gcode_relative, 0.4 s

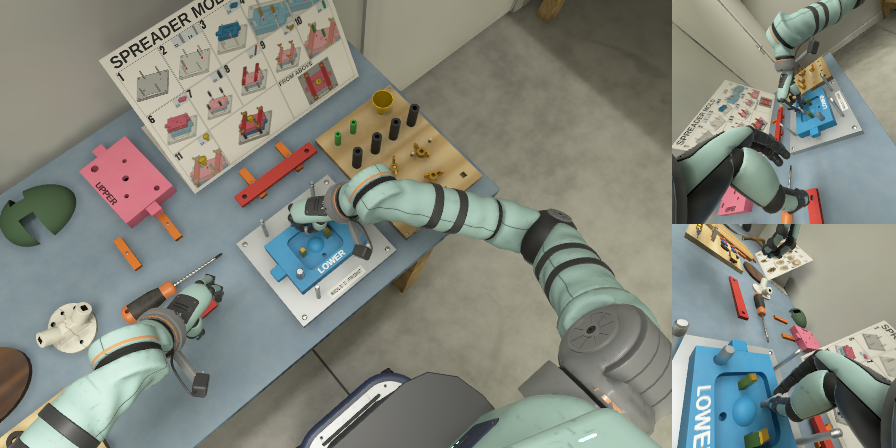R 478 -131 51, 6 6 -100, 76 64 9, 0, tips 12 32 104, 14 46 106, 6 37 56. L 437 86 145, 0 0 -100, -52 85 0, 42, tips 13 -12 105, 18 -67 106, 3 -67 105. Base. Camera 194 33 959, 27 -22 -94, -64 -77 0

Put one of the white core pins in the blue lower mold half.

T1 G91 G1 X0.0 Y-0.8 Z-9.2 A0.0 B0.0 C0.0 S0.4
T2 G91 G1 X0.0 Y0.0 Z0.0 A0.0 B0.0 C0.0 S42.9
